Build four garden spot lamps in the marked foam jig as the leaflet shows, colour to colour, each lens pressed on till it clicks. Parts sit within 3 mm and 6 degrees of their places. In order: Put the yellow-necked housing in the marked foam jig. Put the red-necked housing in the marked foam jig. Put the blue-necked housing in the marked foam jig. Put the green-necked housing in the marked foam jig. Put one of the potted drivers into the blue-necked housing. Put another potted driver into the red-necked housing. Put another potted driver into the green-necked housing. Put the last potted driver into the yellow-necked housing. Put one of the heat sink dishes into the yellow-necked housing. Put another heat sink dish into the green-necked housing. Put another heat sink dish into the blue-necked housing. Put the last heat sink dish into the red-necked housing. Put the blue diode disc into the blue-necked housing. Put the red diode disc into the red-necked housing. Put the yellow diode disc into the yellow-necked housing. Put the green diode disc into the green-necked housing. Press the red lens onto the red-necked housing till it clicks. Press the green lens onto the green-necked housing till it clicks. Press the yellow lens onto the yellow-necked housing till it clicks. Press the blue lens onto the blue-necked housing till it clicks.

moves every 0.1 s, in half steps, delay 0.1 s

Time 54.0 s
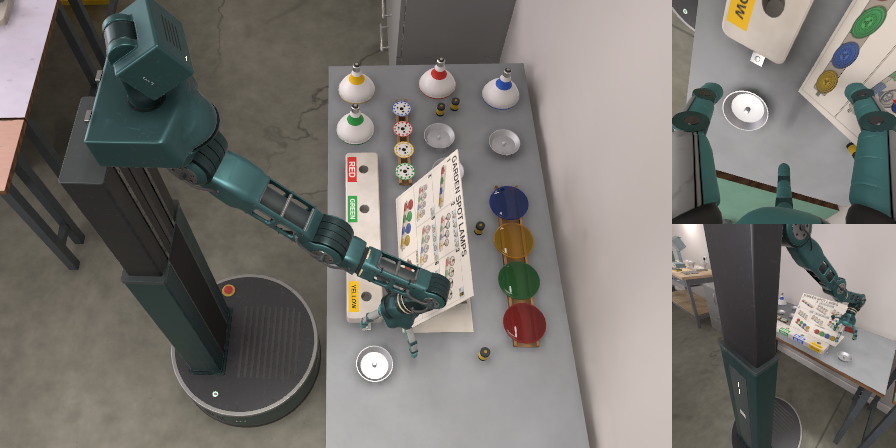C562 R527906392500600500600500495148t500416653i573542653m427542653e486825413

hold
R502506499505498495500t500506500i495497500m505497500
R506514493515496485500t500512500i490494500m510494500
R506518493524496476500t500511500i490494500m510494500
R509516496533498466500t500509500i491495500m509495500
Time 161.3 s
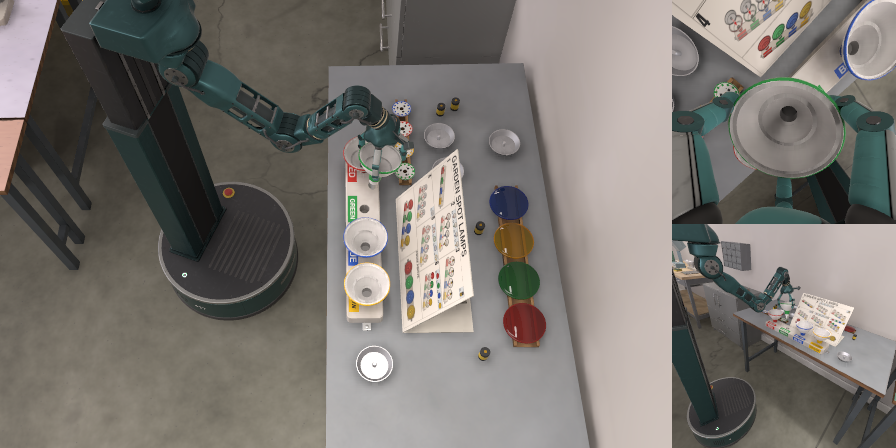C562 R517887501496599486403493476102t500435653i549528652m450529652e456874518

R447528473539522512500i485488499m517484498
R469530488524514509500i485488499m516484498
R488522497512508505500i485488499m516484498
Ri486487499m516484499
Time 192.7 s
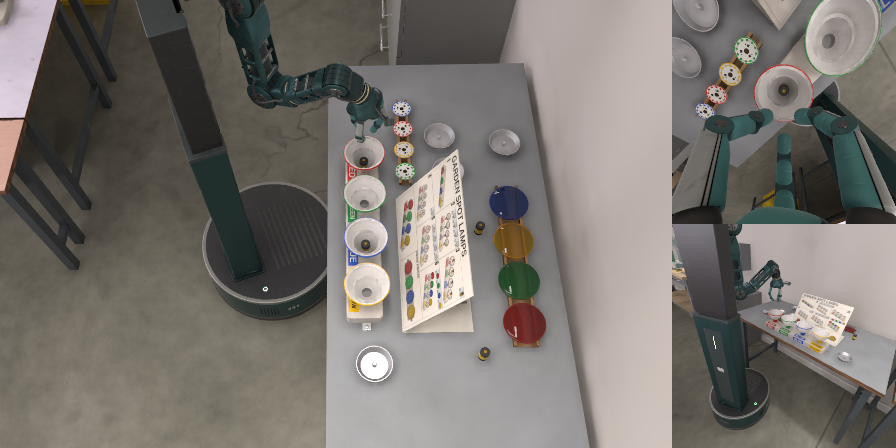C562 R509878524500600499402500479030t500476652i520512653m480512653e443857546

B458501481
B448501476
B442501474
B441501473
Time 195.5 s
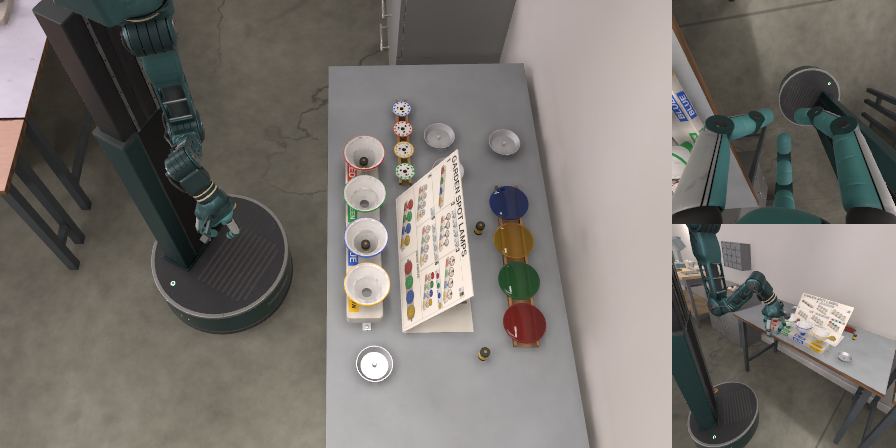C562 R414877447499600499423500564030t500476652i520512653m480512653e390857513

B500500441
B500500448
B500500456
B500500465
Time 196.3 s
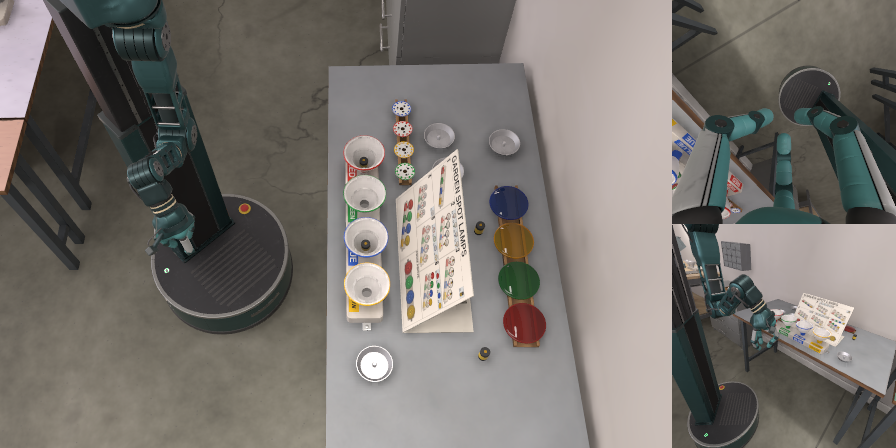C562 R391877439499600499443500582030t500476652i520512653m480512653e386857509

B510500501
B519500501
B527500500
B535500500
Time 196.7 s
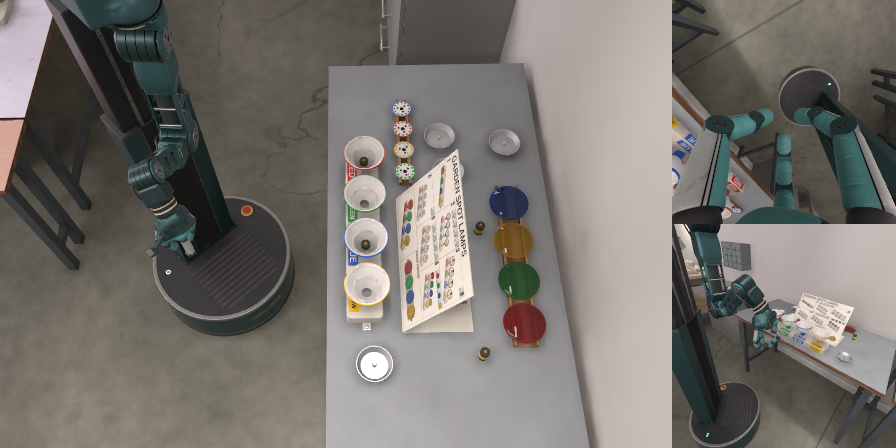C562 R393877437500600499442501582030t500476652i520512653m480512653e388857506

B543500500
B549500500
B554500500
B559500500
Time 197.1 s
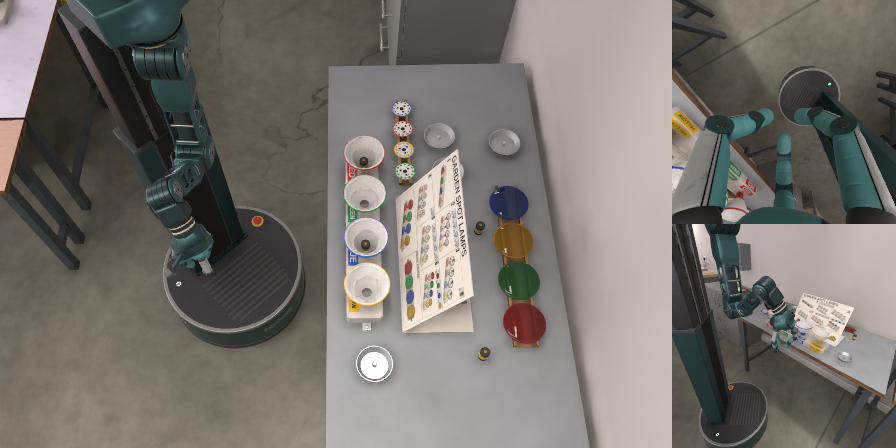C562 R406877423499600499442500582030t500476652i520512653m480512653e401857492

B564500501
B567500501
B568500500
B569500500
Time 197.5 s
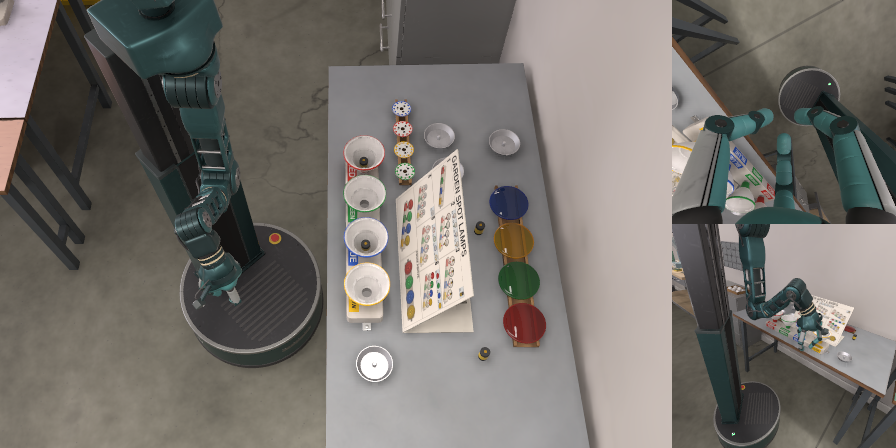C562 R425877403499600499442500582030t500476652i520512653m480512653e419857472

B570500500
B568500500
B566500500
B563500500
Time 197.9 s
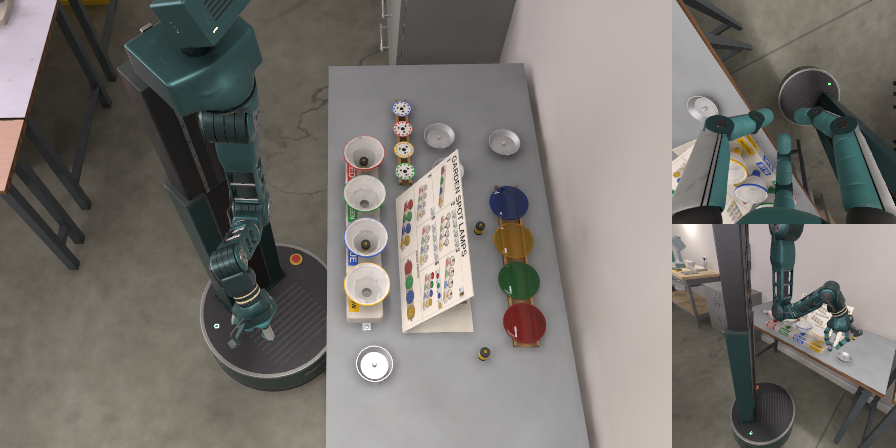C562 R446877380499600499442500582030t500476652i520512653m480512653e440857450

B559500501
B553500501
B547500500
B541500500
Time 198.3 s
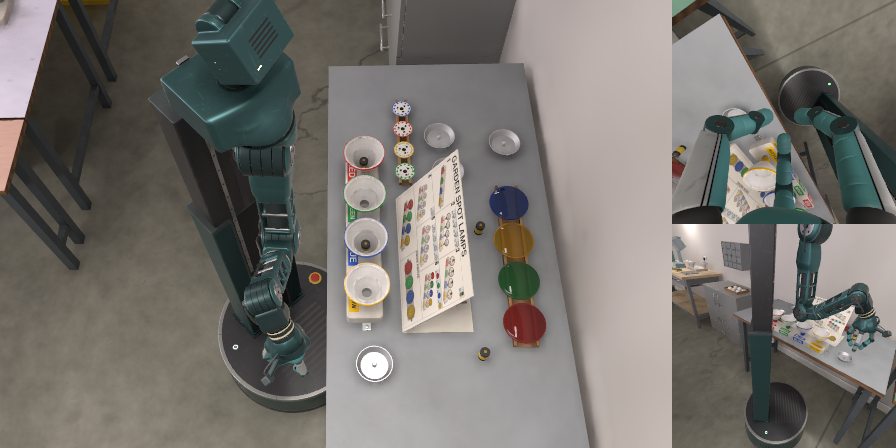C562 R464878361499600499442500582030t500476652i520512653m480512653e458857431

B534500500
B526500500
B517500500
B509500500
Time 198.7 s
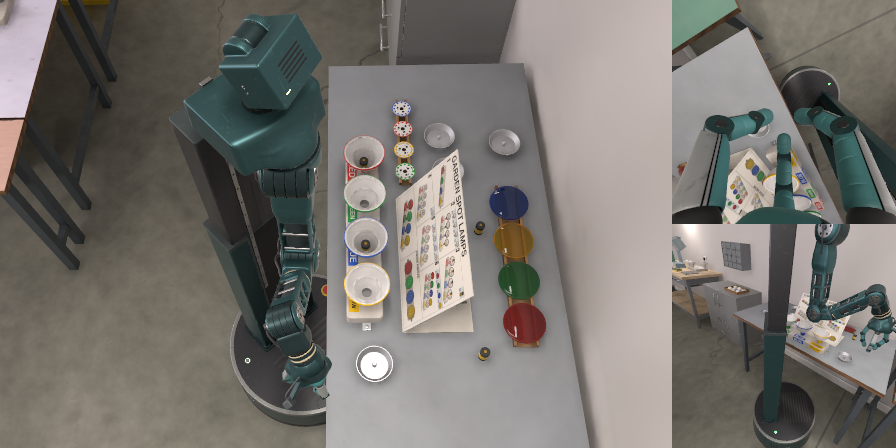C562 R475878349499600499442500582030t500476652i520512653m480512653e469857419

B503500503
B502500510
B505500522
R502500499 B509501534
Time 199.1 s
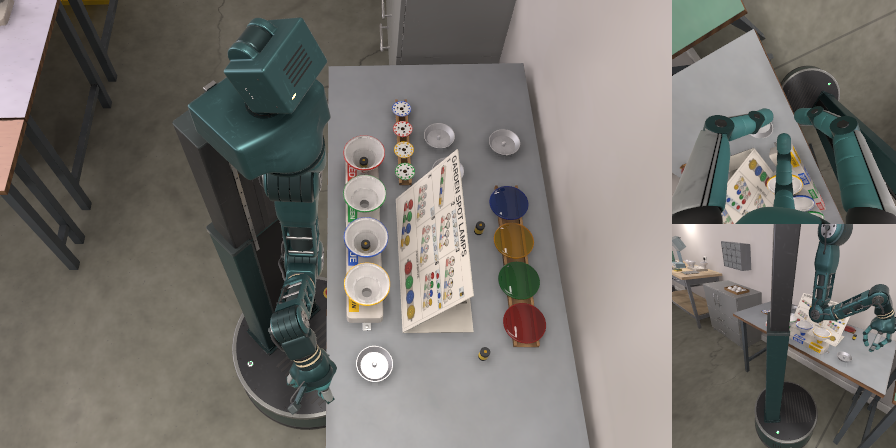C562 R477877348499600499441500581030t500476652i520512653m480512653e471857417

B513501544
B515501552
B517501560
R501500502 B518501567
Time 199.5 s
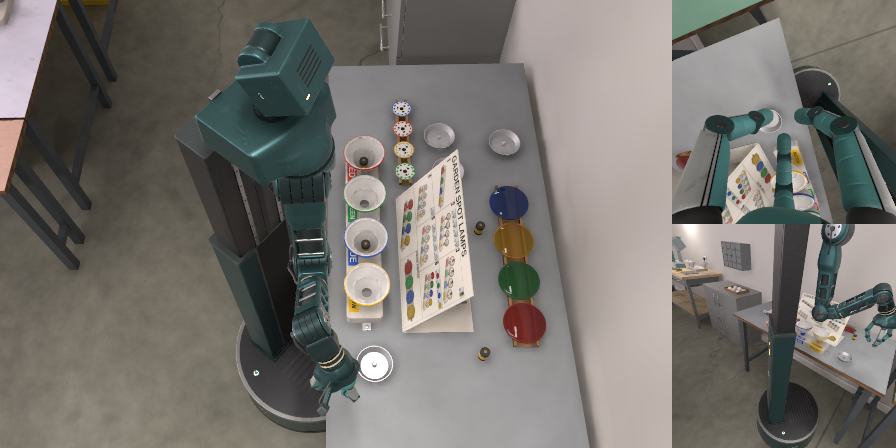C562 R492877348499600499431500573030t500476652i520512653m480512653e477857416

B520502572
B521502575
B521502575
R504500499 B521502575
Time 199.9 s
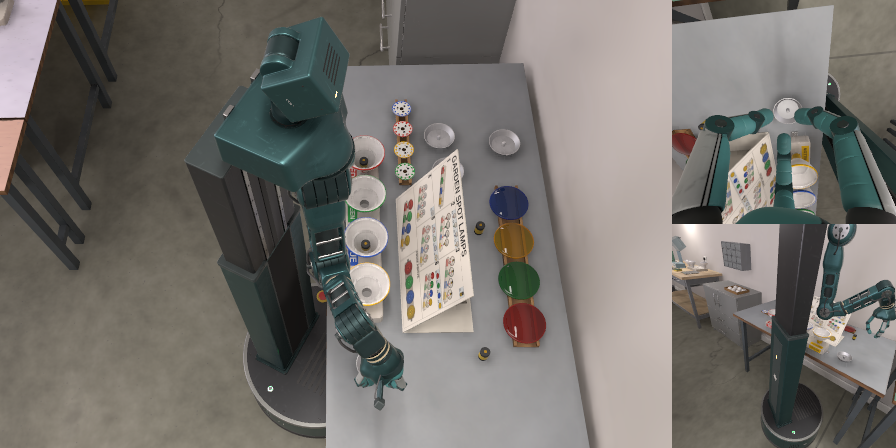C562 R517877352500600499417500556030t500476652i520512653m480512653e487857415

B521502574
B520502571
B518502565
B516501559
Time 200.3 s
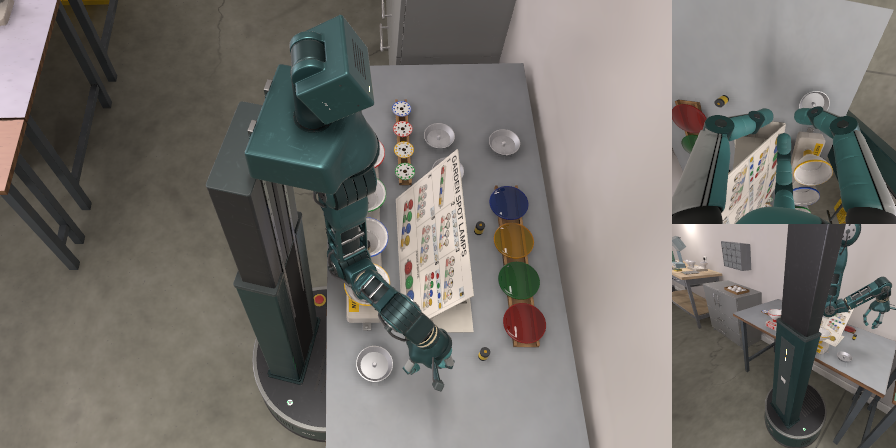C562 R542878362500600499407500536030t500476652i520512653m480512653e498857417

B514501550
B512501543
B509501533
R496500499 B506501522
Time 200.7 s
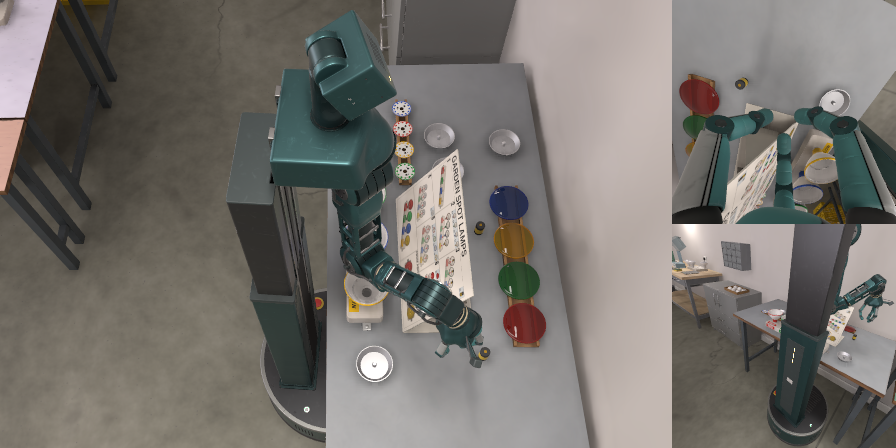C562 R558877372500600499402500520030t500476652i520512653m480512653e506857419

B503501511
hold
hold
R514508502502488501500t500496501i504502500m496502500 B500500500
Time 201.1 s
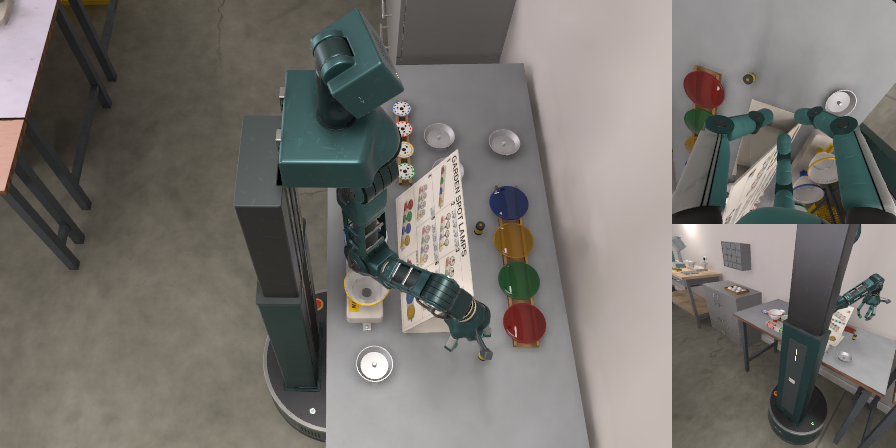C562 R561877375500600499401500516030t500476652i520512653m480512653e508857420

R534518506503472503500m495503500
R553528512505458504500t500496500i504502500m496502500
R566536516507448504500
R569540519507444504500
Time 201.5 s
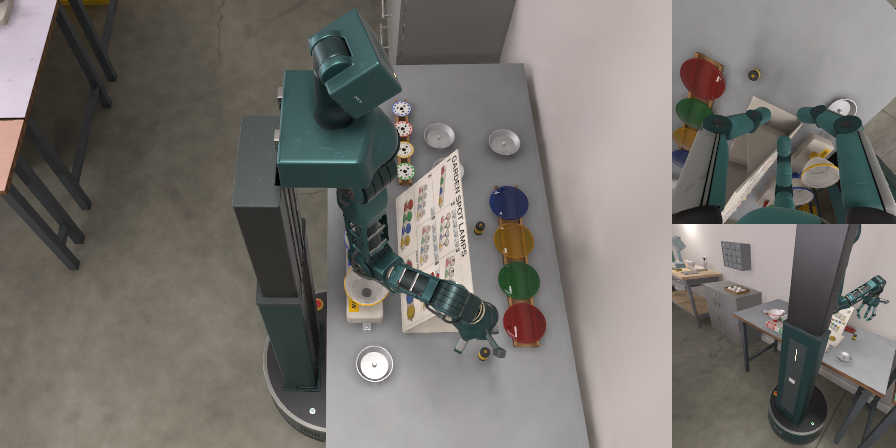C562 R567881377498600501400498497038t500473653i524514653m476514653e511856417

R568540525507442504500
R563536534507440504500
R559534541507440504500
R553532552505442504500
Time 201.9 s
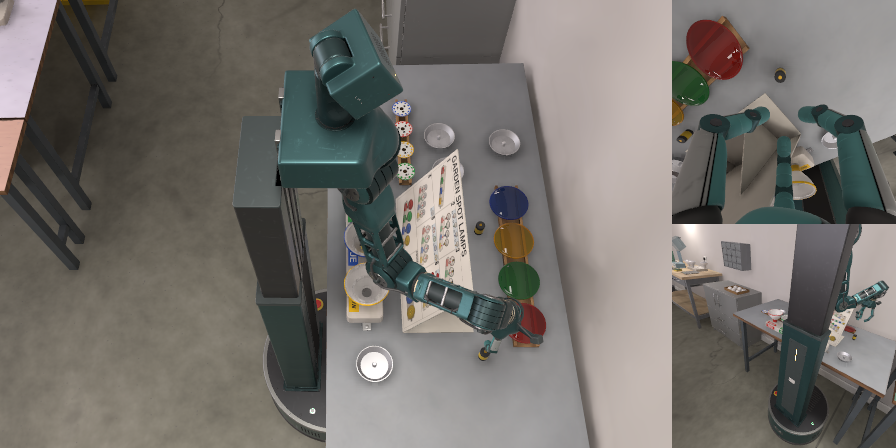C562 R582890382492600504411495454040t500472652i524514653m476514653e522854410

R547528565505442504500
R537524576503440503500
R528520586504440501500
R520516598504442501500
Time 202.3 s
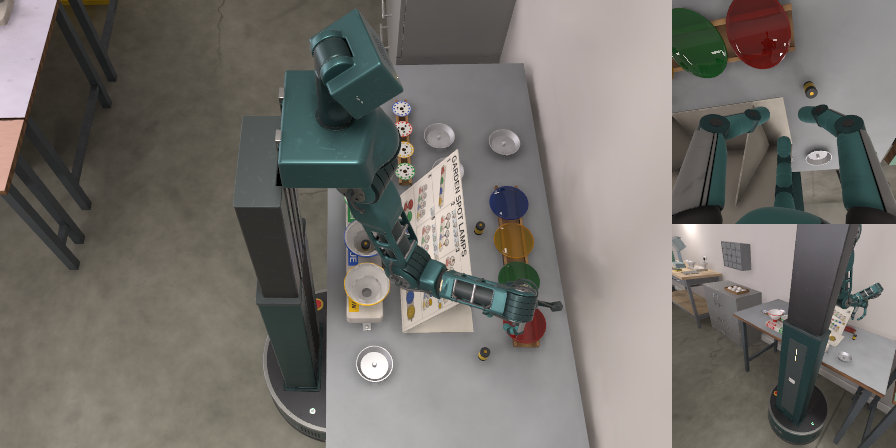C562 R592896396487599503441494420040t500472652i525514653m476514653e532852410

R512512604502442501500
R507510607502442501500
R504512610502442499500
R503512614502440499500
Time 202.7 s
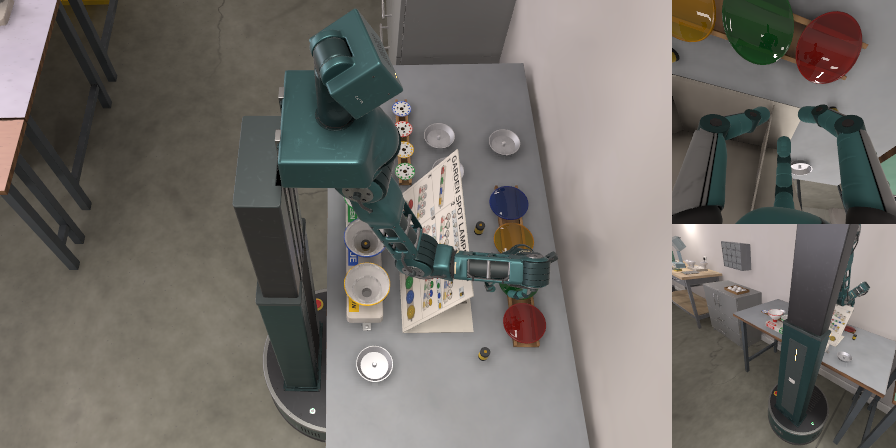C562 R596899418486599498482495402040t500472652i525514653m476514653e537851416

R502512616502440499500
R500516617504442499500
R496522616505442497500
R494528609508442494500
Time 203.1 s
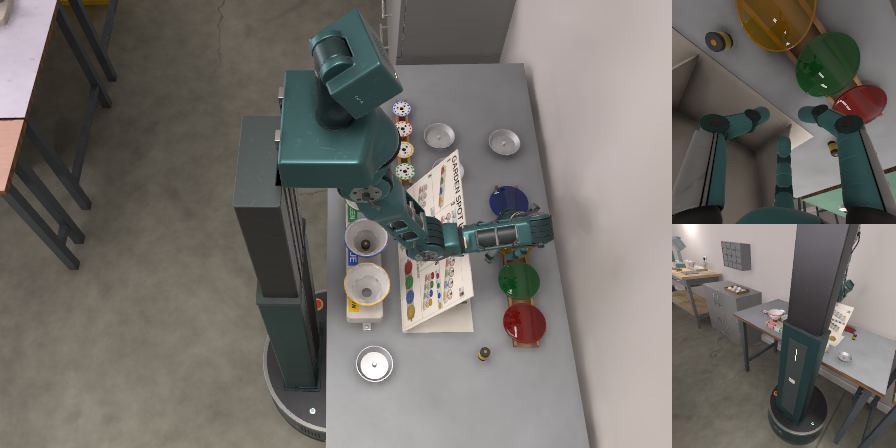C562 R596903444489599493528496404040t500472652i525514653m476514653e542849426

R490534601510442495500
R486538586511446493500
R488540567511450491500
R492540541511464493500
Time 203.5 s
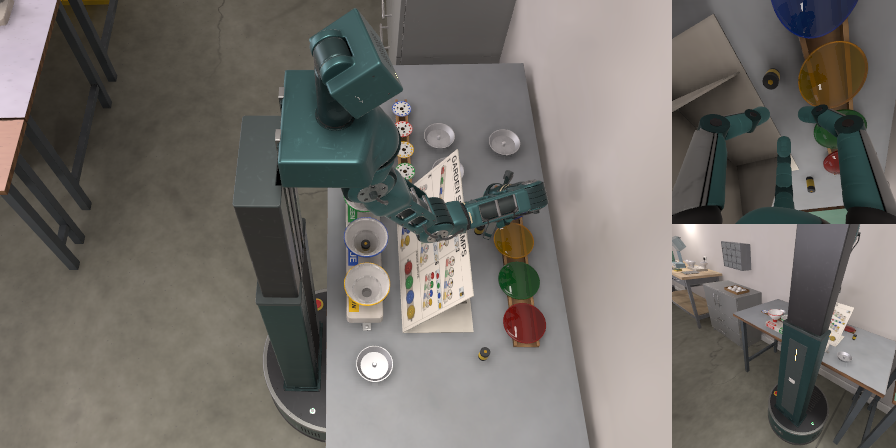C562 R594910466496600495566499425040t500472652i525514653m476514653e546846436

R496532520507480496500
R498518506502492499500
hold
R500500500
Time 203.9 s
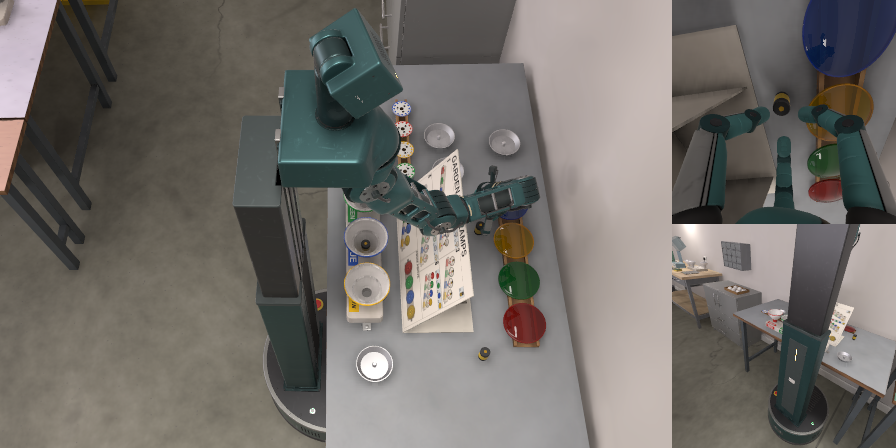C562 R593917473500600500579500439040t500472652i525514653m476514653e547844439

hold
R498504501
R496520505502504501500
R495536511502508499500
R497540510501506498500
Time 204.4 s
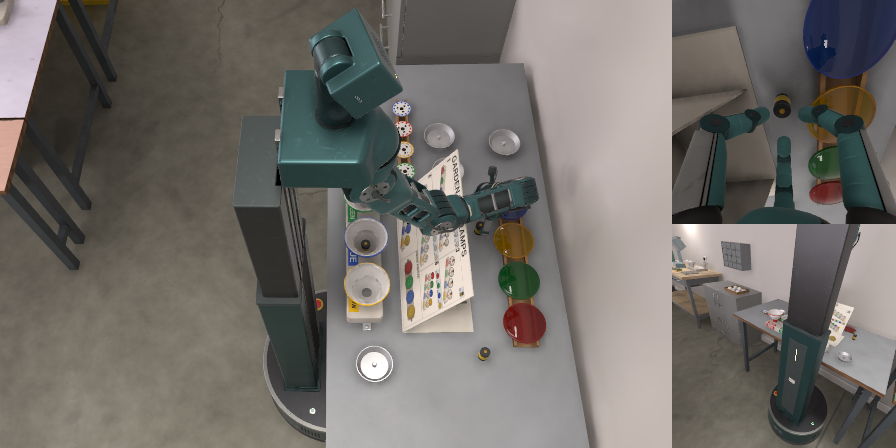C562 R593919473500600500578500437040t500472652i525514653m476514653e547844439

R497534503
R500518500
R500506500
hold
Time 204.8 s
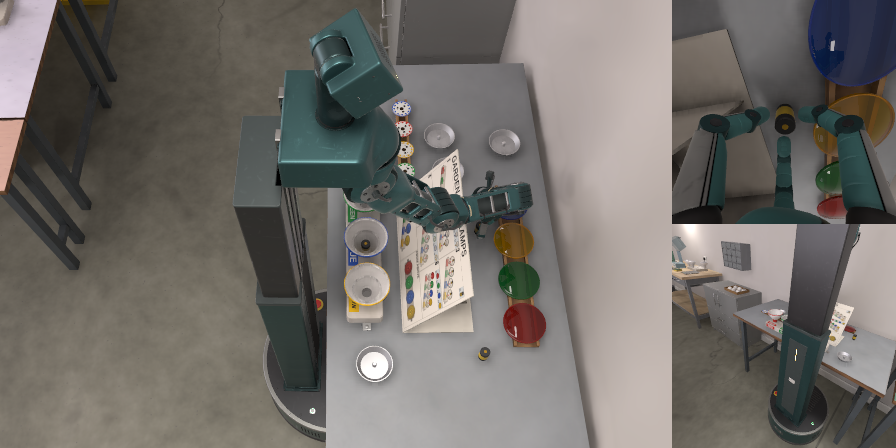C562 R592926474500600500576500435040t500472652i525514653m476514653e548843440

hold
Rt500503500i497498500m503498500
Rt500505500i495497500m505497500
Ri495497500
Rt500505500i495497500m505497500
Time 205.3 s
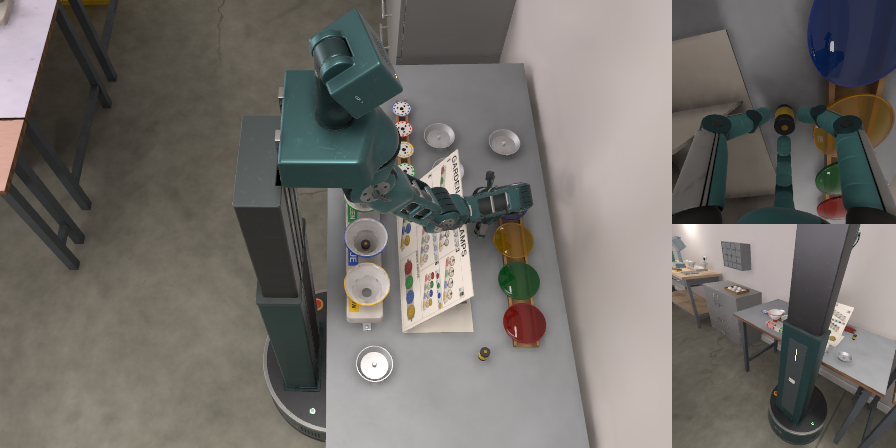C562 R592926474500600500576500435035t500474652i522513653m478513653e549843440

Rt500505500i495497500m505497500
Rt500505500i495497500m505497500
Rt500505500i494497499m505497499
Rt500501500i497498499m503499499
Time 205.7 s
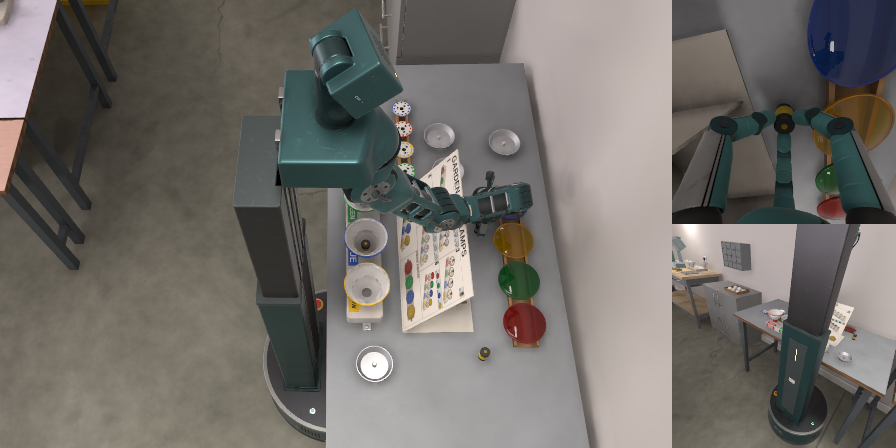C562 R592926474500600500576500435023t500480653i517510654m483510653e549843440

Rt500504498i492495496m508496496
Rt500509496i487492493m513493493
R500498500t500511494i484491491m515491491
R500478500502502501500m514492492
R501452504504506501500
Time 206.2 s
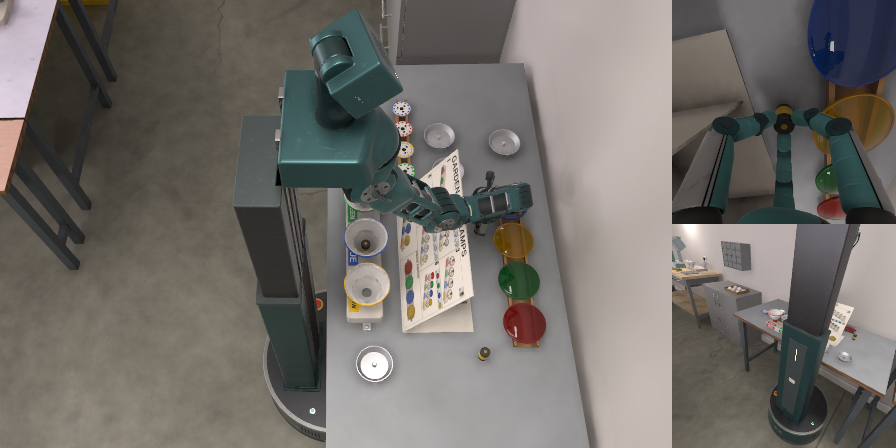C562 R592926474500600500576500435021t500481652i516509653m484509652e548843440

R501424509508512500500t500510496
R501402517513518500500
R497390522515520498500
R496384526517522499500
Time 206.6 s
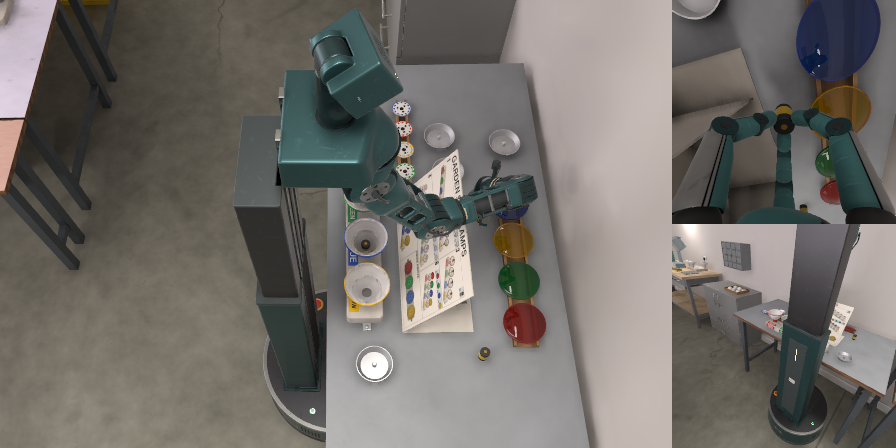C562 R592910477501600506570504429020t500481652i516509653m484509652e543847437

R491382529519522500500
R489382530518520497500
R481384530518520497500
R470386529518520497500
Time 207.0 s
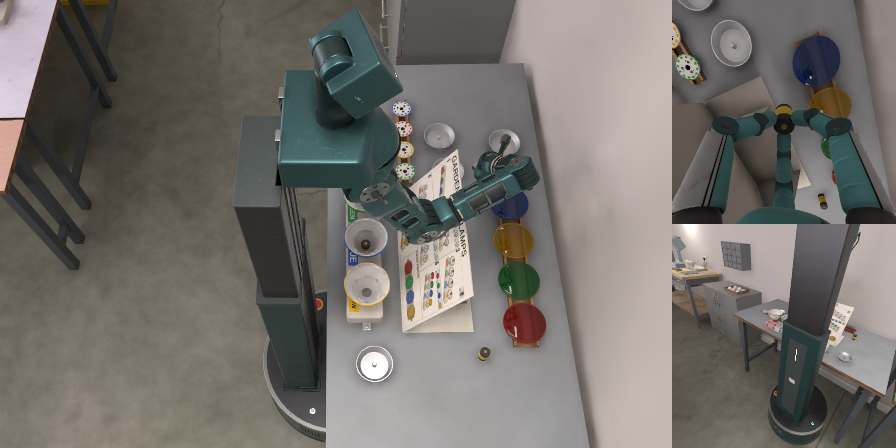C562 R591884483505598519559512420020t500482652i516509653m484509652e539849436

R456390526517516499500
R442396524515514500500
R422416522510514501500
R404444519505512504500
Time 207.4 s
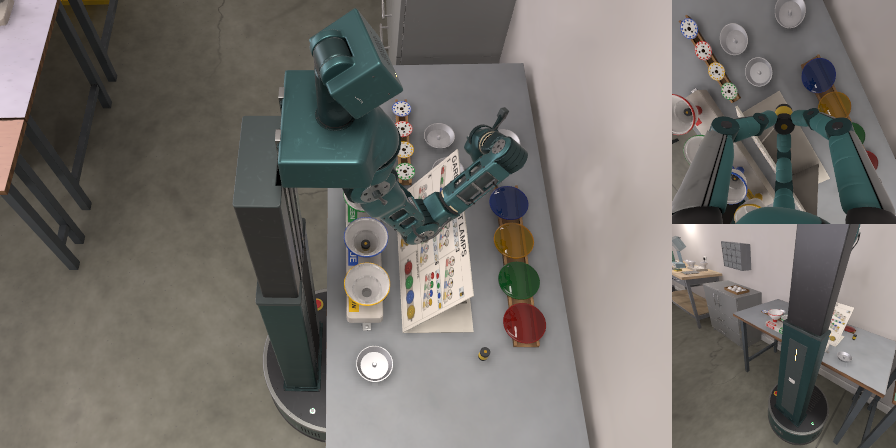C562 R582860489510595530548521415020t500482652i516509653m484509652e537850437

R397492510496506505500
R398538500485500508500
R408572493478496510500
R424588487474492509500
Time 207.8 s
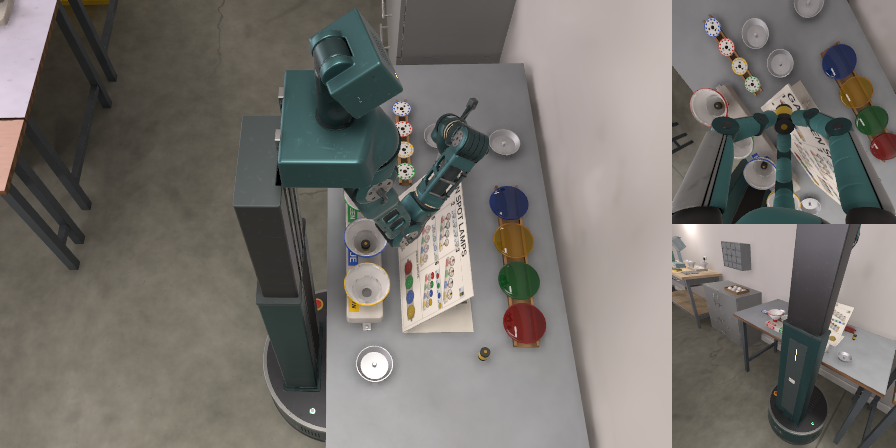C562 R560857491509596526543520412020t500482652i516509653m484509652e525854436

R436596483474492509500
R445592481475492507500
R457574485479492506500
R471550491486496504500
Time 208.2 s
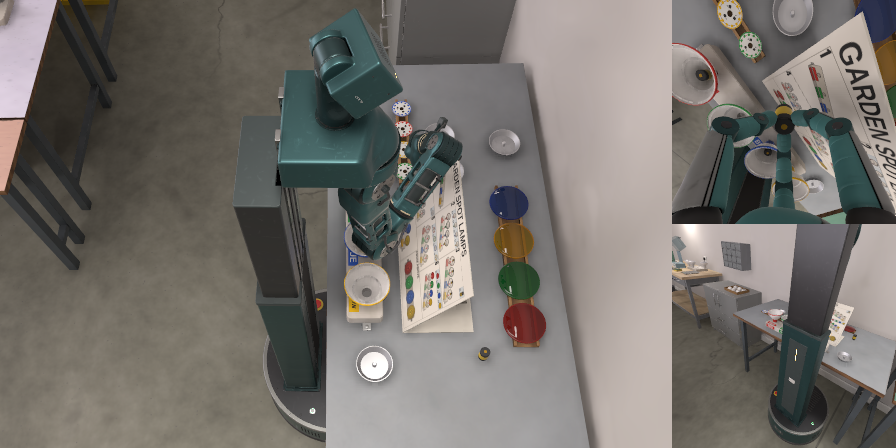C562 R545878487502600507547505412020t500482652i516509653m484509652e512856429

R485524495493498502500
R496506499
hold
hold
